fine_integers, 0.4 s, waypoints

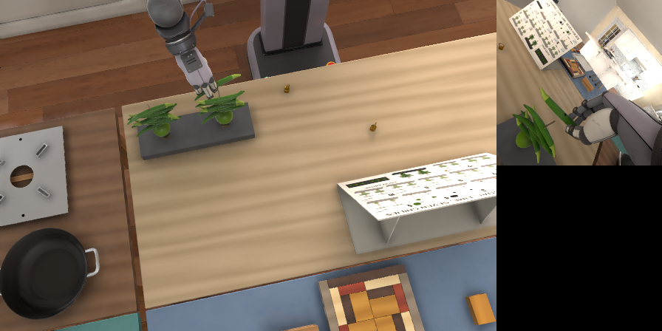R 510 -381 255, 4 8 -100, 96 26 6, 6, tips 13 28 104, 21 46 105, 5 48 105, -9 37 47. Base. Camera 986 -353 1109, -31 3 -95, 19 98 -3
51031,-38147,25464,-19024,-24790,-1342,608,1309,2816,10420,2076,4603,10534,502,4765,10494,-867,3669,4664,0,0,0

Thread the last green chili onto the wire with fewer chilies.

50872,-38305,24247,-20368,-23874,-1238,0,1559,4215,9929,1811,3675,10157,449,4163,10188,-865,3673,4657,-5,-2,0
